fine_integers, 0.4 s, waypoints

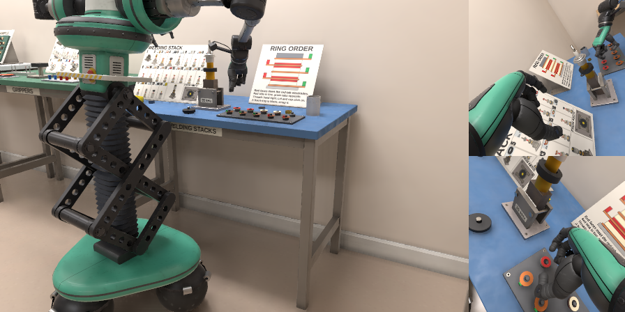R 401 -211 842, -8 11 -99, 78 62 0, 27, tips 16 18 106, 16 76 107, 6 44 74, -10 40 66, -21 39 60. L 455 216 1040, 21 -37 -90, -46 78 -43, 47, tips 15 -4 125, 15 -90 125, 7 -43 74, -10 -40 66, -22 -39 60. Base. Camera -790 -1147 1049, 76 58 -30, 61 -79 -1
40058,-21072,84171,-13159,-27226,-926,2683,1602,1783,10627,1628,7569,10718,590,4363,7423,-967,4002,6634,-2142,3903,5987,45455,21630,103975,-7709,28661,-6434,4750,1500,-387,12452,1491,-8964,12514,652,-4309,7380,-1006,-4029,6591,-2167,-3912,5971,0,0,0

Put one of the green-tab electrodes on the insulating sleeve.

38325,-22177,79957,-12767,-27315,-893,2688,1592,1744,10609,1628,7606,10729,592,4366,7444,-948,4013,6608,-2042,3904,5947,45475,21661,103952,-7711,28662,-6427,4781,1513,-357,12447,1493,-8977,12514,653,-4307,7366,-1008,-4039,6598,-2095,-3896,5917,0,11,-2
